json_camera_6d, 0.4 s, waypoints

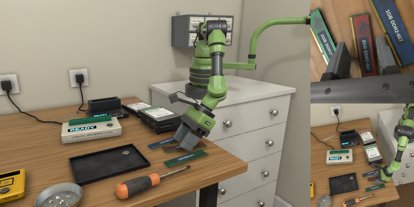R 84 113 688, -54 84 9, -27 -27 92, 43. Camera 332, -1 -96 -29
{"arm": {"position": [0.084, 0.113, 0.688], "rotation": [-0.795, -0.475, -0.378, -0.275, -0.274, 0.922], "gripper": 0.043}}

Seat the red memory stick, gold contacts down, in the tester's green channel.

{"arm": {"position": [0.084, 0.118, 0.690], "rotation": [-0.799, -0.468, -0.378, -0.275, -0.274, 0.921], "gripper": 0.024}}
